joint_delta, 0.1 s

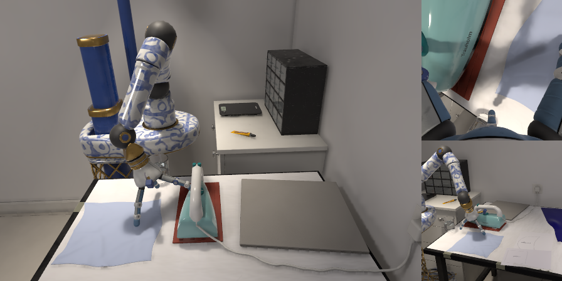R joints 67 45 -34 113 69 51 40, 125 -440 39, 39 -7 -92, -91 14 -40, 142, tips 0 -110 126, 95 55 129, -95 55 129. Torso joints 489. Camera 286 -1172 618, 0 90 -45, 100 -1 -4

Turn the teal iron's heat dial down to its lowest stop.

R468518490488481470540500t500501501i500500500m500500500
